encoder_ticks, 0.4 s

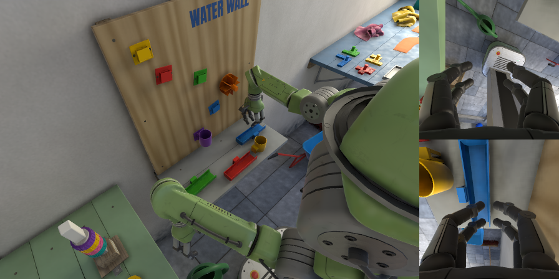R joints 7 26 17 43 144 110 138, 579 -259 774, -7 0 -100, 100 0 -7, 14, tips 19 -15 146, 18 15 146, -18 15 146, -18 -15 147. L joints 25 -42 66 78 121 147 -155, 308 303 847, -16 -8 -98, 33 -94 2, 60, tips 19 38 146, 18 -38 146, -18 -38 146, -18 38 147. Torso joints 744. Base. Camera 101 379 1559, 52 -39 -76, -65 -76 -5
2125,2348,2237,2543,3686,3298,3616,14,19,-15,146,18,15,146,-18,15,146,-18,-15,147,2335,1566,2805,2933,3425,3718,284,60,19,38,146,18,-38,146,-18,-38,146,-18,38,147,744,0,0,2048

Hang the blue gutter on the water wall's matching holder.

2124,2387,2175,2503,3728,3211,3659,14,19,-15,147,18,15,146,-18,15,146,-18,-15,146,2335,1566,2805,2933,3425,3717,284,60,19,38,146,18,-38,146,-18,-38,146,-18,37,147,744,0,0,2048
